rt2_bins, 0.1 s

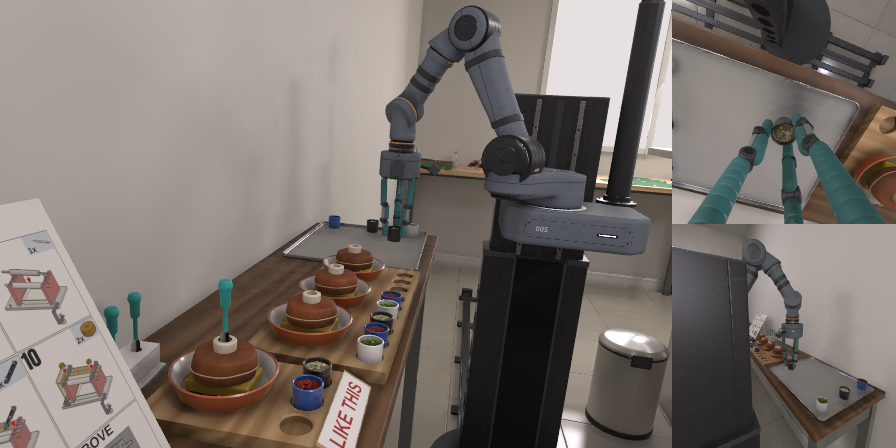R 60 -357 69, -1 0 -100, 46 89 -1, 36. Base. Camera 1304 -192 359, -94 -24 -22, -26 96 5

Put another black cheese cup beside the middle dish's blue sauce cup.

0 146 131 129 128 128 128 188 128 128 128
